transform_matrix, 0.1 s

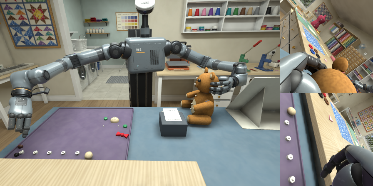R 544 -646 115, 25 -31 -92, 90 41 10, 11, tips 17 27 123, 25 66 125, 6 44 75, -13 40 67. L 502 228 215, -38 -92 -1, -92 38 2, 96, tips 16 20 119, 28 -93 126, 6 -98 126, -17 -92 122. Base. Camera 1067 -293 469, -88 21 -42, 24 97 -2
right matrix: -0.349 0.904 0.247 0.544 0.856 0.415 -0.310 -0.646 -0.382 0.103 -0.918 0.115; gripper: 0.011; thumb: 0.017 0.027 0.123; index: 0.025 0.066 0.125; middle: 0.006 0.044 0.075; ring: -0.013 0.040 0.067
left matrix: 0.012 -0.924 -0.381 0.502 -0.021 0.381 -0.924 0.228 1.000 0.019 -0.014 0.215; gripper: 0.096; thumb: 0.016 0.020 0.119; index: 0.028 -0.093 0.126; middle: 0.006 -0.098 0.126; ring: -0.017 -0.092 0.122
base: 0.000 0.000 0.000

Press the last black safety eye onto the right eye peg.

right matrix: -0.307 0.926 0.221 0.539 0.878 0.365 -0.309 -0.679 -0.366 0.099 -0.925 0.081; gripper: 0.012; ring: -0.013 0.041 0.067
left matrix: 0.012 -0.924 -0.382 0.502 -0.020 0.382 -0.924 0.228 1.000 0.019 -0.014 0.215; gripper: 0.084; thumb: 0.017 -0.016 0.126; index: 0.028 -0.065 0.125; middle: 0.005 -0.083 0.126; ring: -0.020 -0.088 0.122
base: 0.000 0.000 0.001
